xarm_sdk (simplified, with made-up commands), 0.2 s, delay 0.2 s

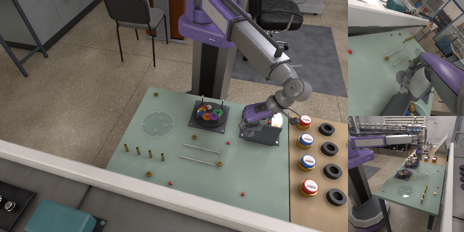R 575 486 132, 0 0 -100, 51 -86 0, 0, tips 17 38 104, 20 55 103, 7 33 75, -8 29 69, -17 31 61. Base. Camera 1145 536 852, -52 -37 -77, -54 84 -4
arm.set_servo_cartesian([574.9, 485.8, 132.3, -180.0, -0.3, 30.6])
arm.set_gripper_position(0)
arm.move_thumb(17.5, 38.2, 103.5)
arm.move_index(19.9, 55.3, 103.1)
arm.move_middle(6.5, 32.7, 75.3)
arm.move_ring(-7.7, 28.9, 68.8)
arm.move_little(-17.1, 30.6, 61.2)
base.move(0.0, 0.0, 0.0)

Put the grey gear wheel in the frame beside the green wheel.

arm.set_servo_cartesian([501.8, 375.8, 155.5, -180.2, -0.1, 30.5])
arm.move_thumb(18.1, 40.9, 102.0)
arm.move_index(19.8, 53.1, 101.7)
arm.move_middle(6.5, 32.5, 75.8)
arm.move_ring(-8.0, 28.8, 68.2)
arm.move_little(-16.3, 30.8, 62.3)
